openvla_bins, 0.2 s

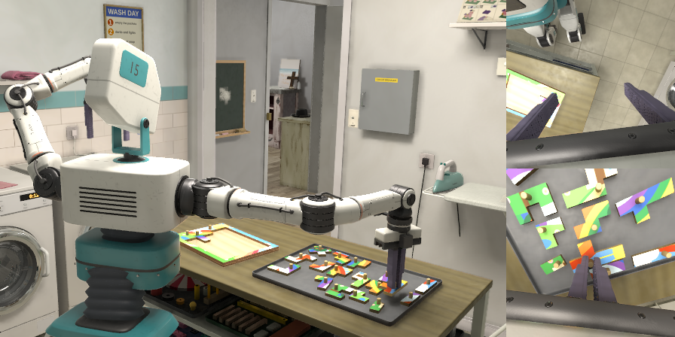R 407 331 1534, -2 98 21, 92 -7 39, 10. L -500 -112 1836, -2 98 21, -97 -7 25, 128. Base. Camera 697, 2 -98 -21

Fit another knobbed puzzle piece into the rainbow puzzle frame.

110 107 144 128 114 126 0 128 128 128 128 128 128 255 128 128 128
